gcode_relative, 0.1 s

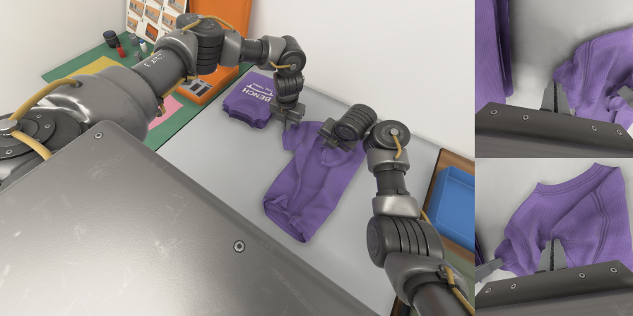R 640 38 45, 34 16 -93, 0 -99 -17, 3. L 623 192 37, 12 -14 -98, 0 -99 14, 3. Base. Camera 105 40 649, 42 31 -86, 59 -81 0

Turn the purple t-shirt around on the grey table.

T1 G91 G1 X2.3 Y2.7 Z-2.4 A0.8 B0.4 C0.1 S1.7
T2 G91 G1 X0.5 Y1.2 Z3.0 A-0.8 B-0.2 C0.0 S1.1
